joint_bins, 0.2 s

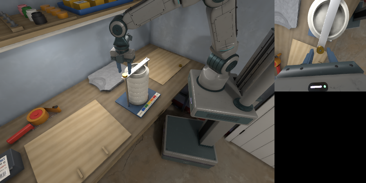R joints -36 27 -26 93 13 64 100, 560 151 322, 0 1 -100, -100 7 0, 44. Torso joints 595. Base. Camera 368 668 736, 17 -67 -73, -98 -21 -3

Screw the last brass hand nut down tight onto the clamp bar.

139 119 128 135 124 130 103 116 128 128 128 128
